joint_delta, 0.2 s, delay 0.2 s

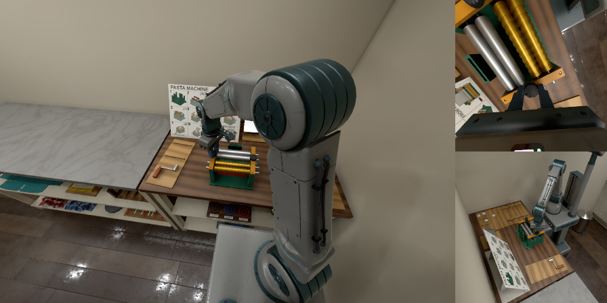R joints -37 19 1 107 0 54 151, 426 284 145, 0 0 -100, -92 39 0, 28. Torso joints 508. Base. Camera 1 161 657, 65 9 -75, 14 -99 0

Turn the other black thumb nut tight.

R499500499499500501508511 B500500500
